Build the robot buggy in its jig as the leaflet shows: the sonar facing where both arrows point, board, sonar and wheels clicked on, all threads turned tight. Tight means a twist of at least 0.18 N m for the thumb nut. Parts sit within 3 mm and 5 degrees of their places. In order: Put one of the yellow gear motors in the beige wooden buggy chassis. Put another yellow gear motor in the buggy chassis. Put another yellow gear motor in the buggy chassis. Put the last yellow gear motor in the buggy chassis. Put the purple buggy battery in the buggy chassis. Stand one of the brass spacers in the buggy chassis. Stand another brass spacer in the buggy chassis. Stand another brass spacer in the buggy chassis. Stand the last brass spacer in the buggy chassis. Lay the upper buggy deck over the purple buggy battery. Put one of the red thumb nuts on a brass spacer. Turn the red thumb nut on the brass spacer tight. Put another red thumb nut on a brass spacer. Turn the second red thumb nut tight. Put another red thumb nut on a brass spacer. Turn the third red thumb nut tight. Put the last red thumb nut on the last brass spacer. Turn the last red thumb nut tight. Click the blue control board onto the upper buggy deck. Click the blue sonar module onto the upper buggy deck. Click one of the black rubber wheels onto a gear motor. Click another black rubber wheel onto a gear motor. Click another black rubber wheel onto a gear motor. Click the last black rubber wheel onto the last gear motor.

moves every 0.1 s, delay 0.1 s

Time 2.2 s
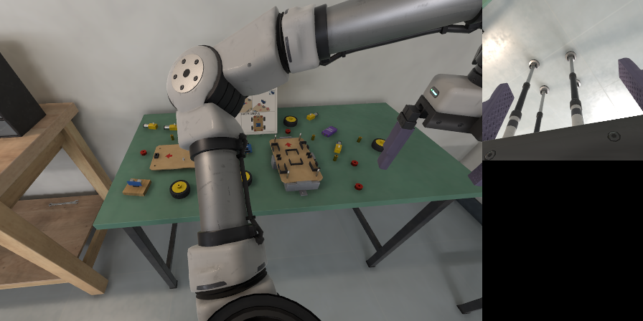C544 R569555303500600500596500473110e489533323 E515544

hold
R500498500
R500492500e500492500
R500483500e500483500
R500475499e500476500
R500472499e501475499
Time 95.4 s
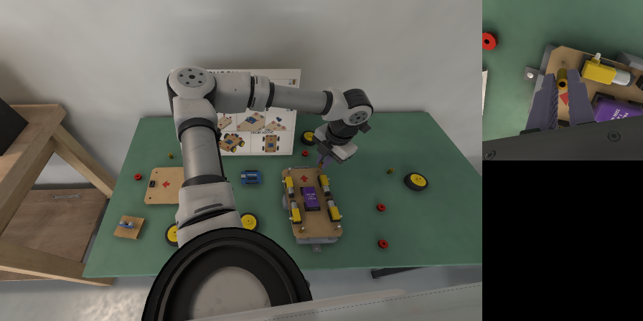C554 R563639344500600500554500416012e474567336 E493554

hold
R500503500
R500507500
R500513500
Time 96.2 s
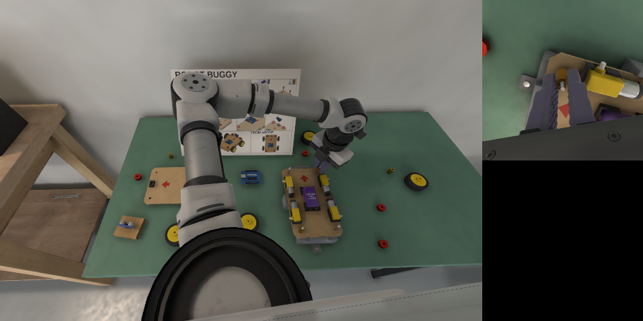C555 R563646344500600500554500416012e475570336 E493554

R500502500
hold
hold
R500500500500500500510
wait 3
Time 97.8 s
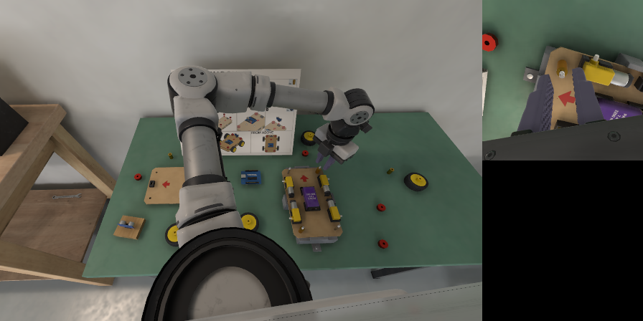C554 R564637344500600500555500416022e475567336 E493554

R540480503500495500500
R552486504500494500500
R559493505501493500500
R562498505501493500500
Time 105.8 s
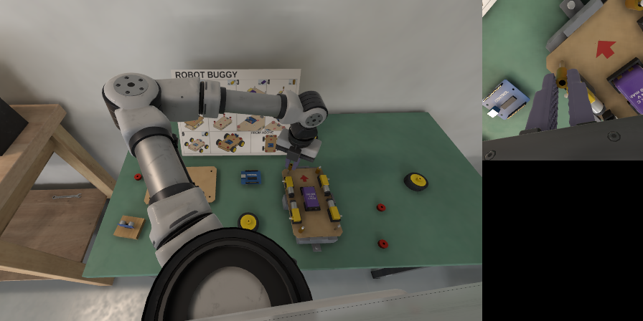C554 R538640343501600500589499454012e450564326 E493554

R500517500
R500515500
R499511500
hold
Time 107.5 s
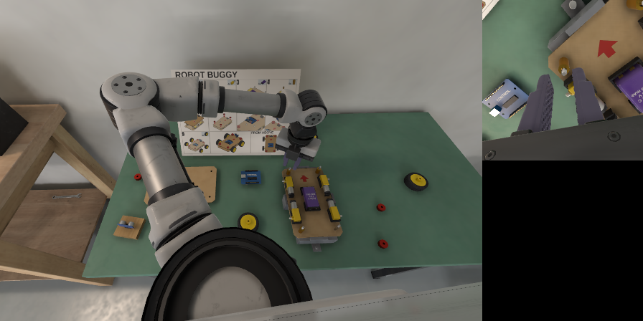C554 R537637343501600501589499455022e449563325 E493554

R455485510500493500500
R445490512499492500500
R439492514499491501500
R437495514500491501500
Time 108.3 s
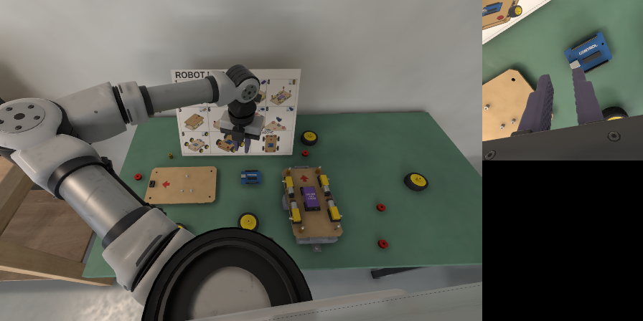C554 R496629352501600500597499475022e423559299 E493554

R437507514500491501500
R437509514500491501500
R437511514500491501500
R438514514500491501500
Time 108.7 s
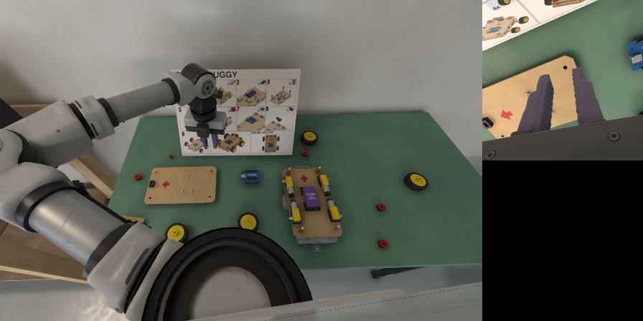C554 R470631358501600500599499487022e415561287 E493554

R438517514500491500500
R440518513500491500500
R445518512500492501500
R457515510500494501500
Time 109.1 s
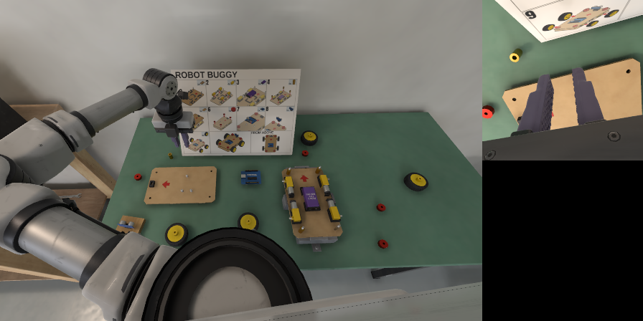C554 R446638363501600500600499499022e412566281 E493554

R471511507500496501500
R484506504
R493503501501499501500
hold
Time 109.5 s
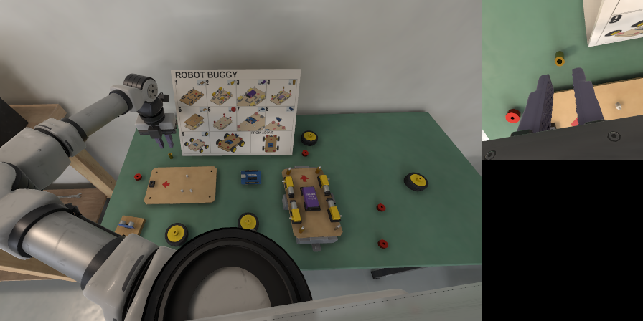C554 R433643366500600499600500506022e412569280 E493554

hold
hold
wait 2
R501499500
hold
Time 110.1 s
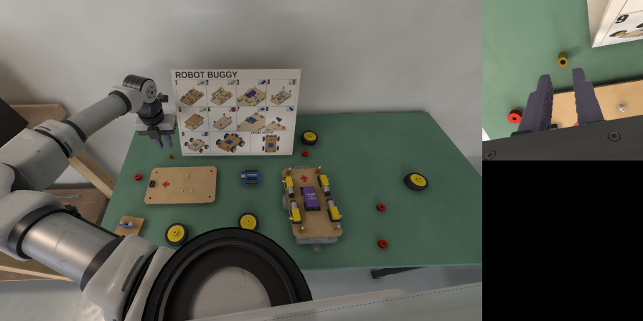C554 R432643366500600500600500506022e411569280 E493554

hold
hold
R500504501500500500503
R500509501
R500518500
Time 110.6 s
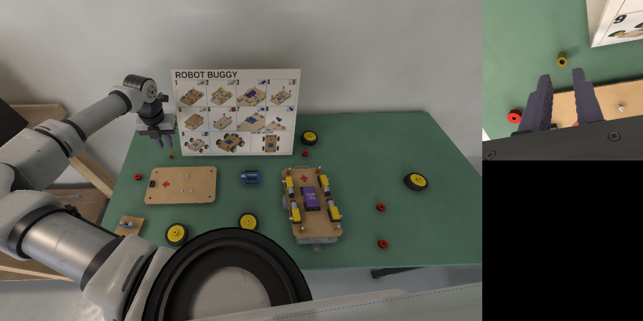C554 R432643366500600500600500506022e411569280 E493554

R500525500
R500527500
R500523500
R500516500
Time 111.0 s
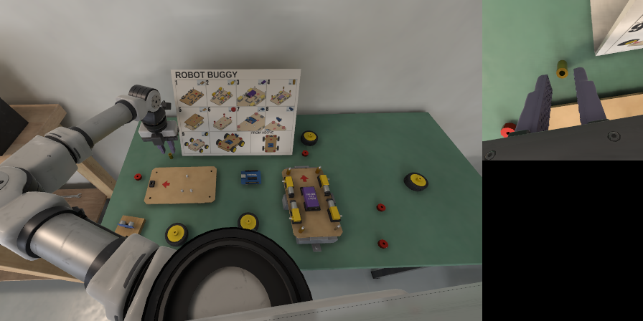C554 R432652366500600500600500506025e411573281 E493554

R500510500
R500504500
hold
hold
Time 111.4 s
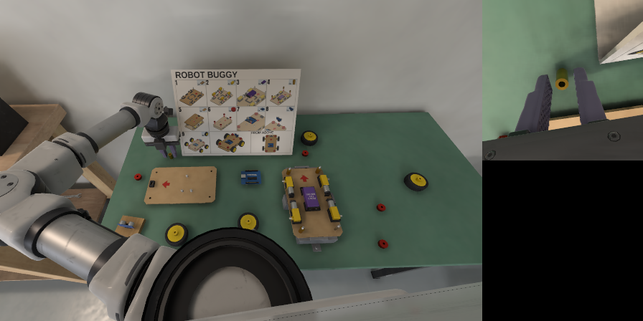C554 R432656366500600500600500506025e412576281 E493554

R500500500
hold
R500500500500500500475
hold
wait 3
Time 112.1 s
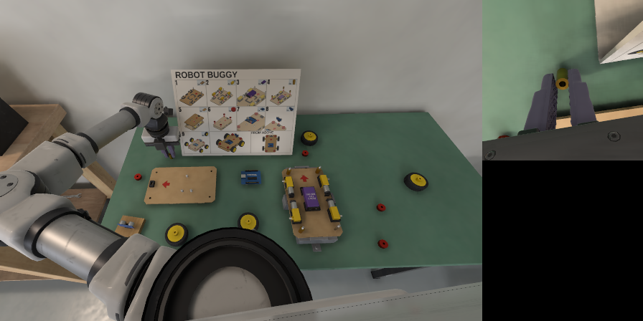C554 R432656366500600500600500506012e411576281 E493554

hold
R500497500
R500492500
R501484500
R503475499
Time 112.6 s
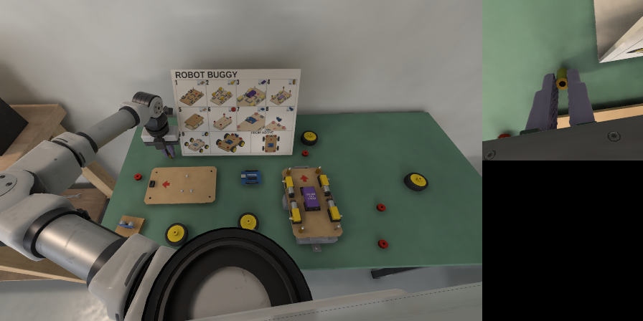C554 R432655366500600500600500506012e411575281 E493554

R511471495
R521473488
R534478482
R546482476499500499500
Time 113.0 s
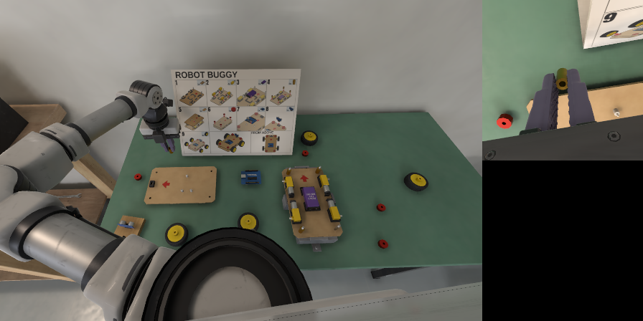C554 R437645364499600500600500506012e411569279 E493554

R554484472
R557485470
R558486469
R558488469
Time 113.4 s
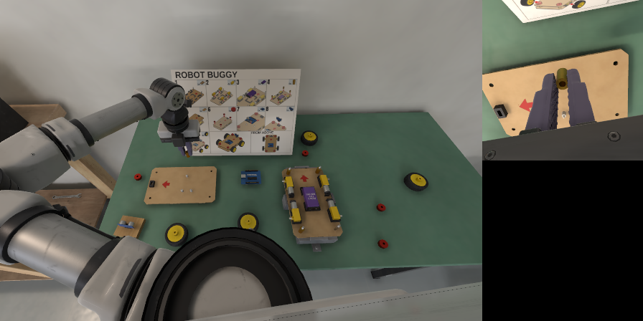C554 R456638354500600500600500506012e411563277 E493554

R558489469
R558490470
R558491470
R558492470
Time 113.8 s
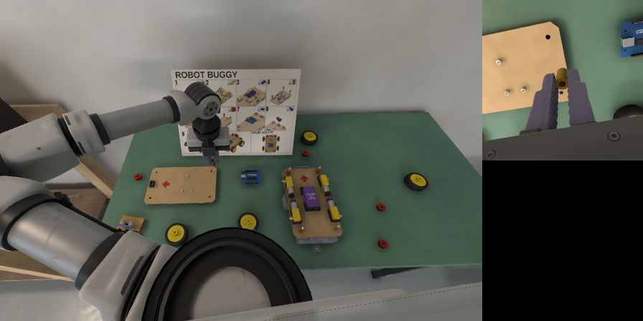C554 R479633342499600500600501506012e414559282 E493554

R558494469
R558495469
R558496469
R558497470
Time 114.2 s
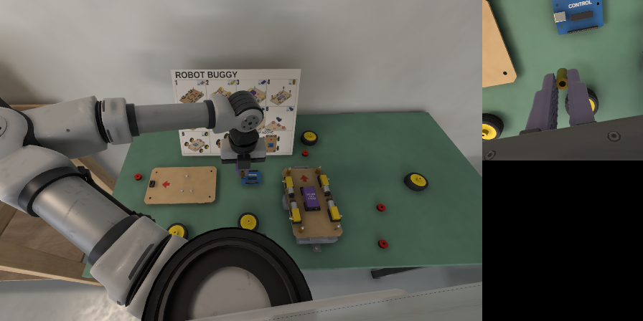C554 R502631329499600500600501506012e421555295 E493554

R558499470
R558500470
R557502470
R557503469
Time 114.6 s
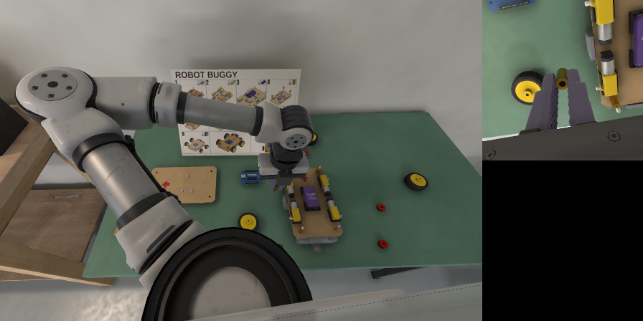C554 R525630317499600500600501506012e437552313 E493554

R557504469
R558505470
R555506472
R549506474500501499500
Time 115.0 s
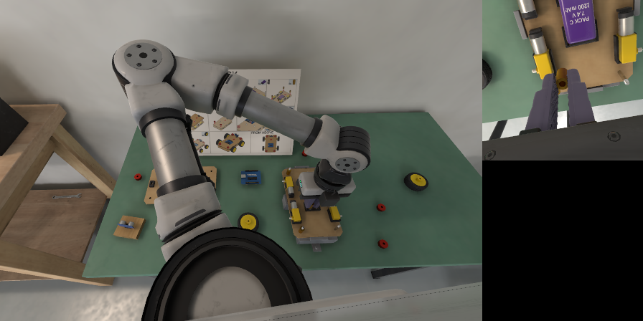C554 R548632305499600500600501506012e464552330 E493554

R539505479
R526504485
R515503492
hold
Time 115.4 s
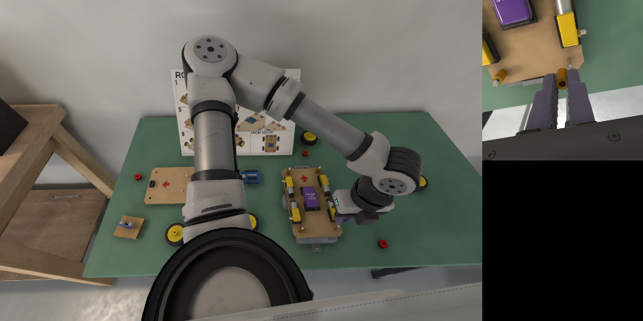C554 R564634297500600500600500505012e486553336 E493554

hold
hold
hold
R500502500
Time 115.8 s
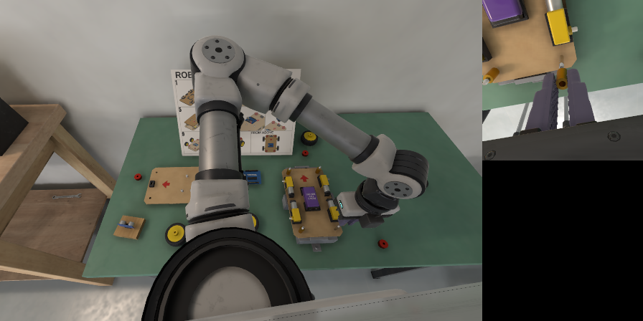C554 R565634296500600500600500505012e488554336 E493554

R500505500500500501500
R499508500
R499509501
R499508500
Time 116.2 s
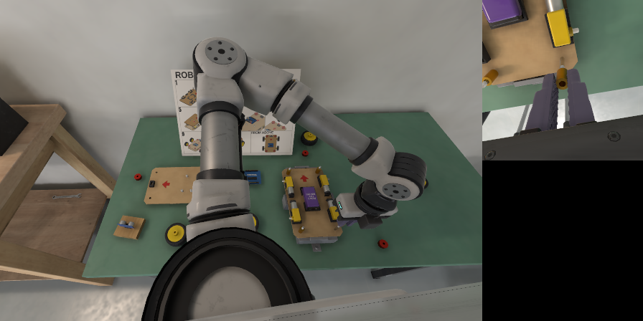C554 R565636296499600500600501505012e489554336 E493554

R500507500
R500506500
R500505500
R500502500
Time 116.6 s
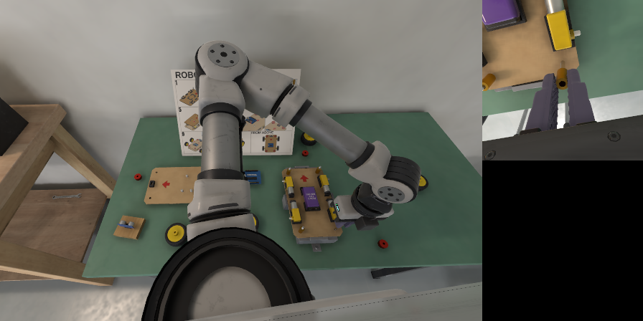C554 R565639296499600500600501505012e489556337 E493554

hold
hold
R500503500
R500507500
R500513500
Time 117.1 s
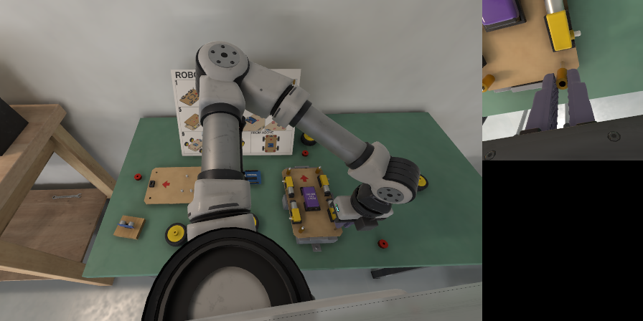C554 R565640296499600500600501505012e489556337 E493554

R500517500
R500515500
R500511500501500500500
hold
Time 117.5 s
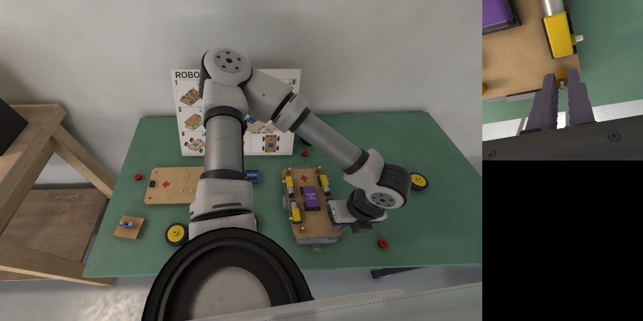C554 R565645296499600500600501505012e491559338 E493554

R500502500
hold
hold
R500500500500500500510
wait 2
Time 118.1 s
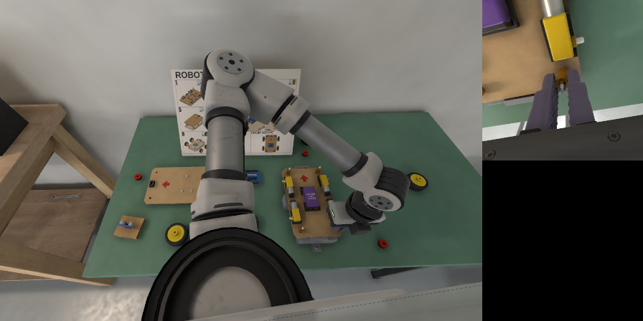C554 R565647296499600501600501505012e491560338 E493554

hold
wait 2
R500497500
R500492500
R500483500
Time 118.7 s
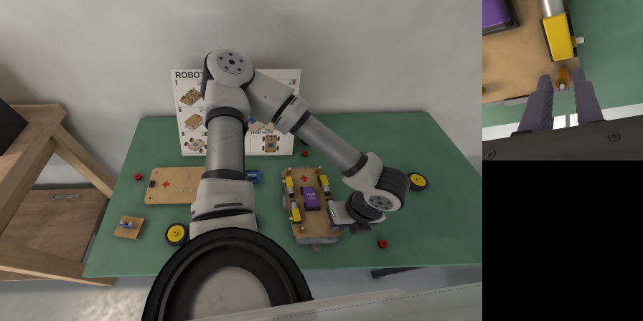C554 R565647296499600501600501505022e491560338 E493554

R500473500
R500470500
R500476500
R500487500
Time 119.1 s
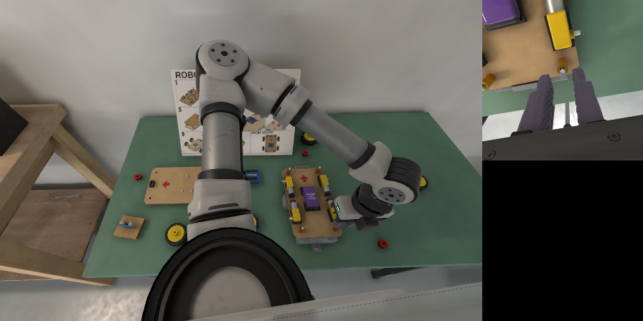C554 R565637296499600501600501505022e489555336 E493554

R500495500
R500499500
hold
hold
B496498500
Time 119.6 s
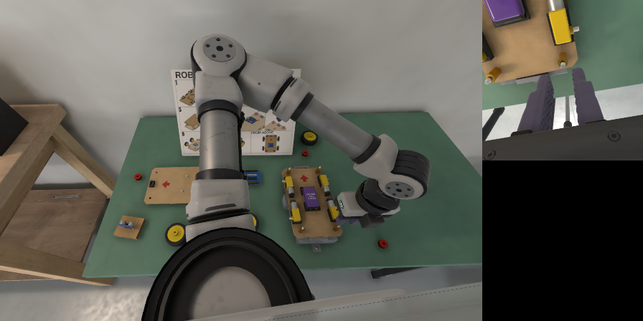C554 R565634296499600501600501505022e488553336 E493554

B484495500
B468491500
B457489500
B458489500
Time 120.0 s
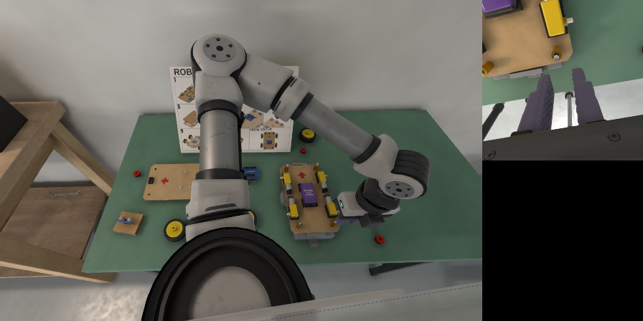C554 R568632293499600500600501505022e491550332 E493554

B470492501
hold
R499501502499500500500
hold
